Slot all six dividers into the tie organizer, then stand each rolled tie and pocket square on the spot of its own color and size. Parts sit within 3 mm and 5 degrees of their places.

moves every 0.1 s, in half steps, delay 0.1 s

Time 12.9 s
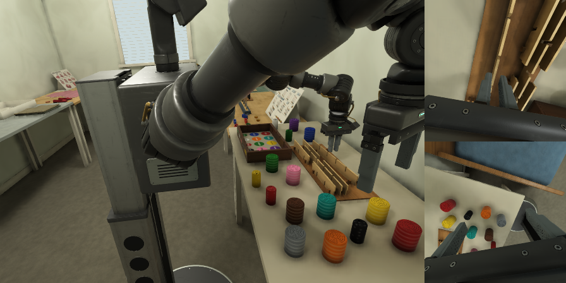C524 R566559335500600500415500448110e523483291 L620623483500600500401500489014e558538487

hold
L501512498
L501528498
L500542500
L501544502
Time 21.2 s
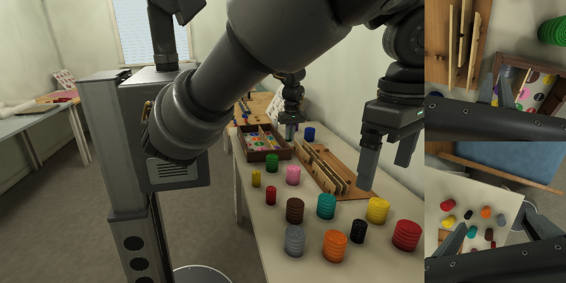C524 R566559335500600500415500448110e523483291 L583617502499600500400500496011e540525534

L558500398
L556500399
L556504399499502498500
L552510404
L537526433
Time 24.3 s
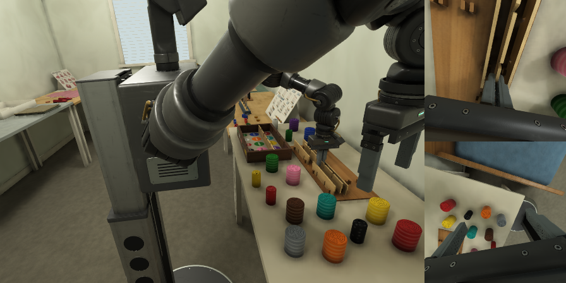C524 R566559335500600500415500448110e523483291 L601628469500600500400500497004e555534503

L465430545
L447458569e465462587
L436482583e455474598
L433494586
L431500586499498502500
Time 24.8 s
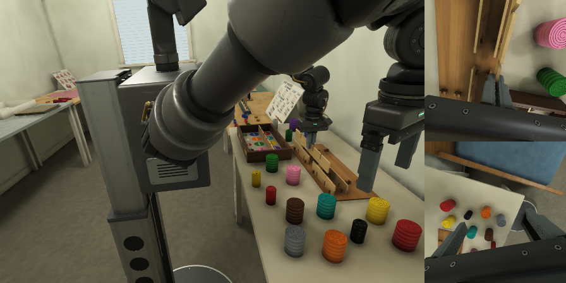C524 R566559335500600500415500448110e523483291 L590616484501600500400501497004e545525524

L431498586
L433500584
L433500584
L433500584
L433500584e427498571
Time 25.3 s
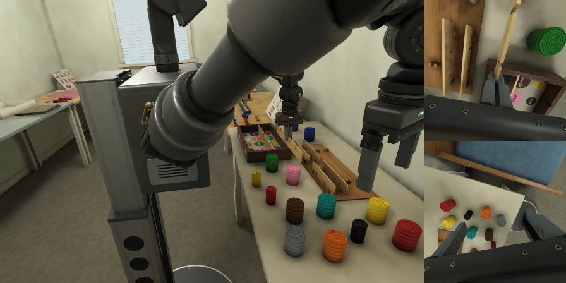C524 R566559335500600500415500448110e523483291 L572616506500600500400500496004e529525547

L431500586e420498569
L431500586e415502566
L431500586e411508561
L433500584e410510555
L434500583
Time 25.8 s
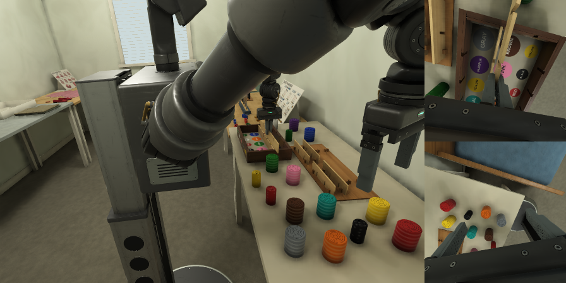C524 R566559335500600500415500448110e523483291 L554616528500600499400500496004e506527563

L439502578
L449510562
L466516541
L483512521
hold
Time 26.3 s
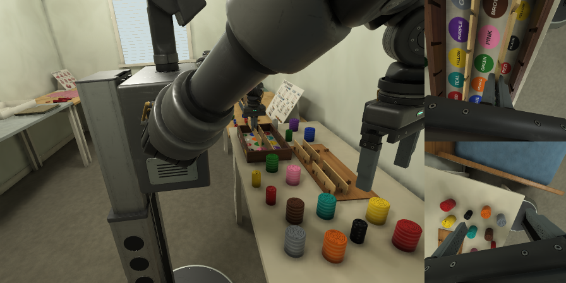C524 R566558335500600500415500448110e523483291 L542618544500600499400500496004e491531570

hold
hold
hold
L500506500502500499500
L500512500504500499500
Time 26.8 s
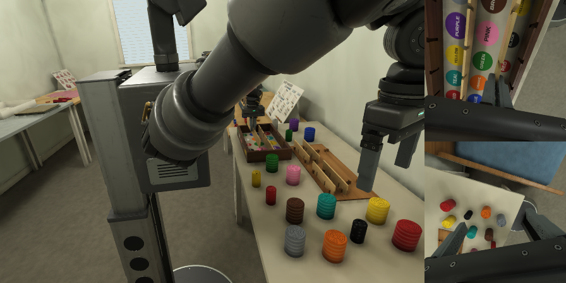C524 R566559335500600500415500448110e523483291 L542618544500600500400500496004e491531570

L500522500504500499500
L500530500504500499500
L500530500
L500524500
L500518500
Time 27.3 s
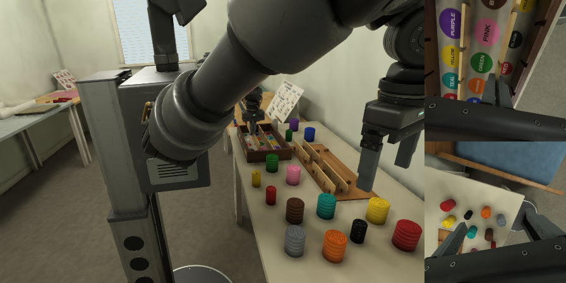C524 R566559335500600500415500448110e523483291 L542625544500600503400500496004e493533570

L500512500
L499508498
L501508496
L501510496
L499512498
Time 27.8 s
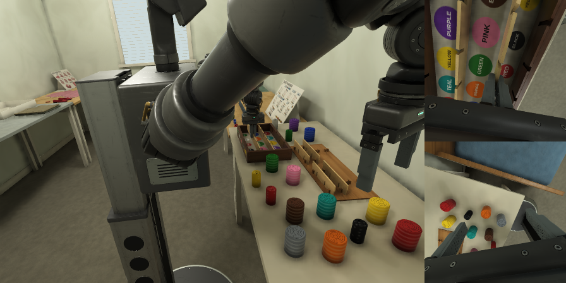C524 R566559335500600500415500448110e523483291 L542628544500600503400500496004e494535570

L500516500498500501500
L500518500498500501500
L500516500498500501500
L501512502498500499500
hold
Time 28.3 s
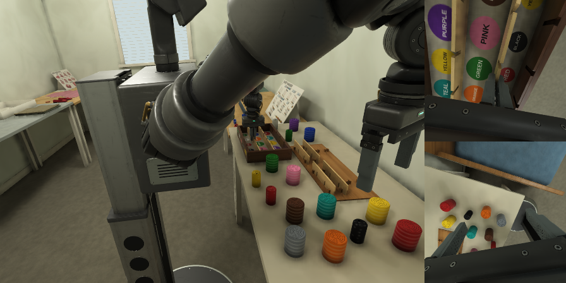C524 R566559335500600500415500448110e523483291 L542632544500600501400500496004e494536570

L498502501
hold
hold
hold
L500500500501500502510
hold
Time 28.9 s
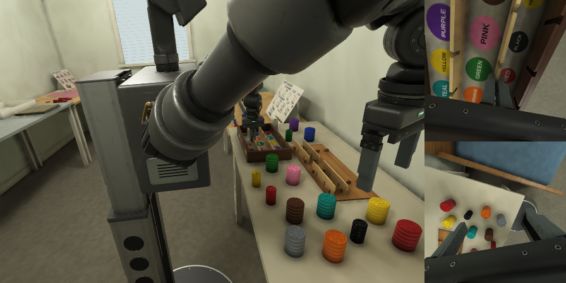C524 R566559335500600500415500448110e523483291 L542633544500600500400500496004e494536570

hold
hold
hold
hold
L500492500e500488500
L500476500
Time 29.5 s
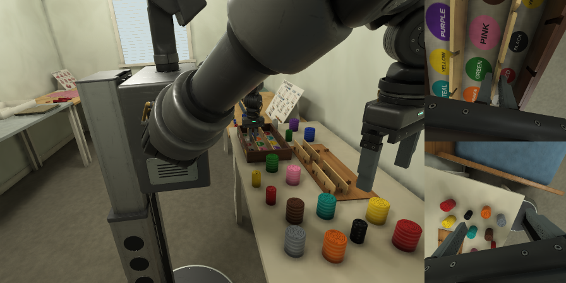C524 R566558335500600500415500448110e523483291 L541632544500600501400500496014e494536570

L501452498
L501428498
L523428487
L556450471498500501500
L587476456
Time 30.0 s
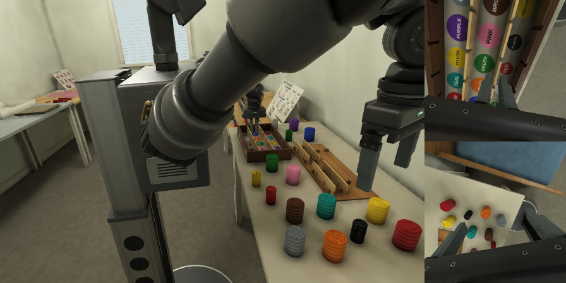C524 R566558335500600500415500448110e523483291 L546618541500600500400500496014e497529568

L600492450e602480448
L602500448e600482442
L598498449
L598498449
L600500448
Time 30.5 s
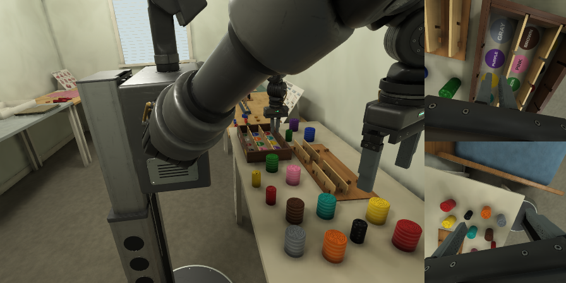C524 R566558335500600500415500448110e523483291 L572617528499600500400499496014e522526553

L598504449
L598508449
L578518459
L543532477
L515534494
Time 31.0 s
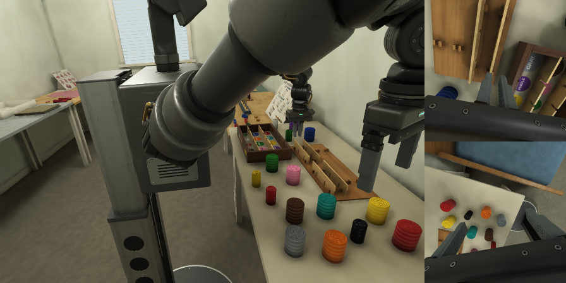C524 R566559335500600500415500448110e523483291 L593621517499600500400499496014e539530536

L504518501
L501504502
hold
hold
hold
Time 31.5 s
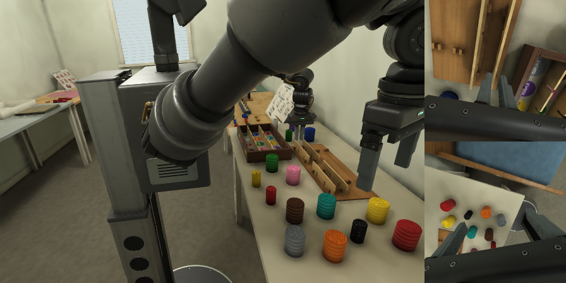C524 R566559335500600500415500448110e523483291 L594623517500600500400500496014e540531535

hold
L500512485
L501524468
L502538456e517516479
L502544456
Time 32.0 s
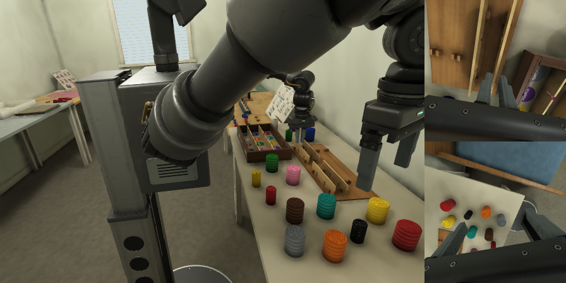C524 R566559335500600500415500448110e523483291 L594627512500600500400500496014e542534533

L500544465
L500536479
L499524490
L499512498
hold
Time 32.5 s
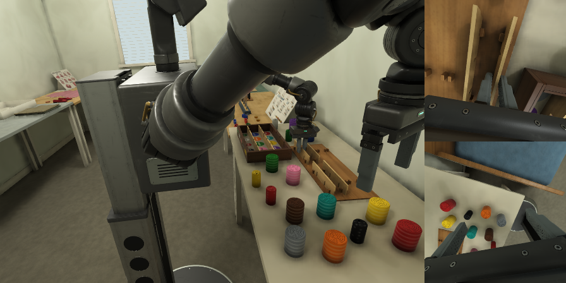C524 R566559335500600500415500448110e523483291 L594635507500600500400500496014e544538529

hold
L500500500502500499486
hold
hold
hold
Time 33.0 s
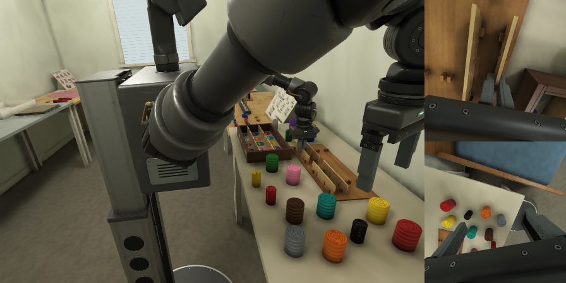C524 R566559335500600500415500448110e523483291 L594636507500600500400500496004e544539529

hold
hold
L500476500
L499452502498502501500
L494432508498506501500
L487428518500510500500
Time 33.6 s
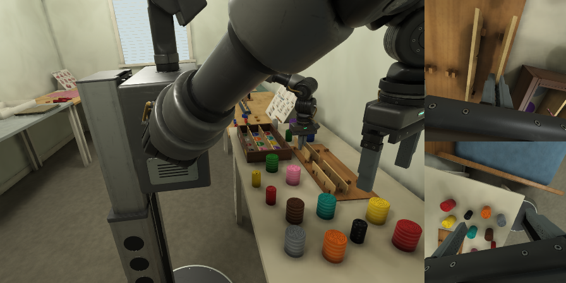C524 R566559335500600500415500448110e523483291 L594628508500600500400500498004e543534531

L476444534500522500500
L468464547500534500500
L464484554500540500500
L464492554500540500500
L462498555501540502500e462484540
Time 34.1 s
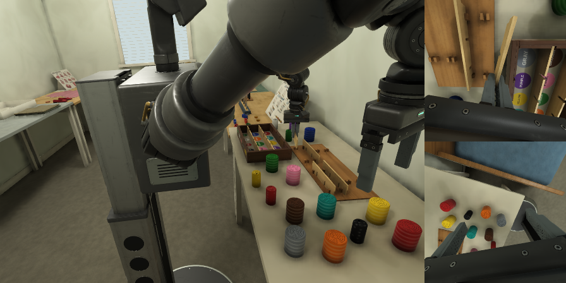C524 R566559335500600500415500448110e523483291 L586619519500600500403500525004e534527542

L462500555501540502500e461484538
L464500556500540500500
L464500554500540500500
L462500557500538500500
L462500557500540500500
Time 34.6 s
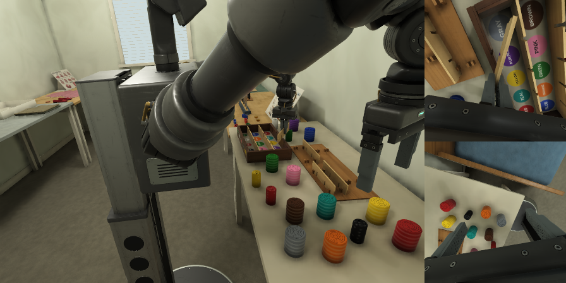C524 R566559335500600500415500448110e523483291 L576619533500600500419500558004e523524551

L464500554500540500500e456506535
L462498555500540500500e454512536
L462500555501540502500e457506531
L462500557500540500500
L462500557500540500500
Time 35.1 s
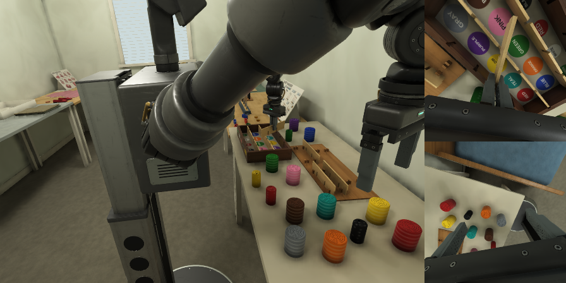C524 R566559335500600500415500448110e523483291 L567619548500600500444500583004e512525560

L464498554502540499500
L464500554502540499500
L462500557500540500500e455514525
L462500557500540500500
L462502555501538502500
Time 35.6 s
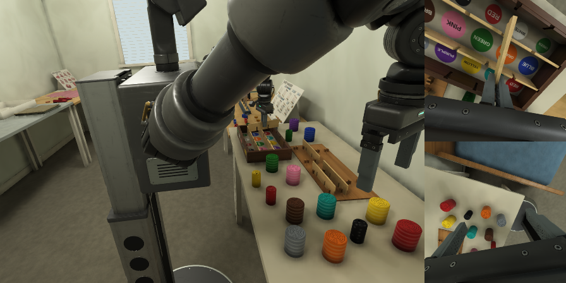C524 R566559335500600500415500448110e523483291 L557619562500600500477500597004e500527566

L466504549501532502500
L472506541500526500500
L484504523
hold
hold
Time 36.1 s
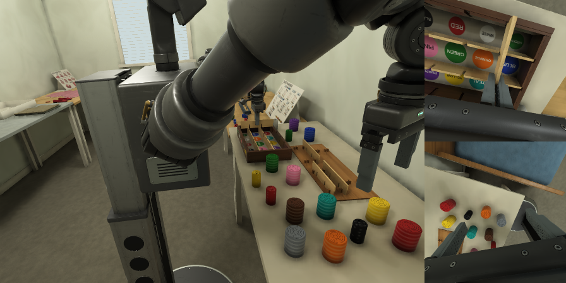C524 R566558335500600500415500448110e523483291 L551620570500600500495500600004e495528569

L500500500500502500500
hold
L500500500500500500500
L500502500
L502508499501500496500
L502518499500500494500
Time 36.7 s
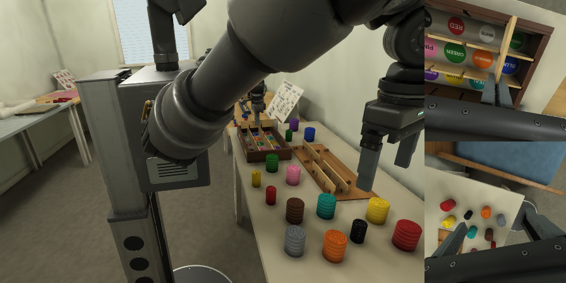C524 R566559335500600500415500448110e523483291 L551621571501600500496500600004e494529569

L500526500500500494500e489522505
L500530500e495526504
L500528500e499520502
L500522500e501518502
L500516500
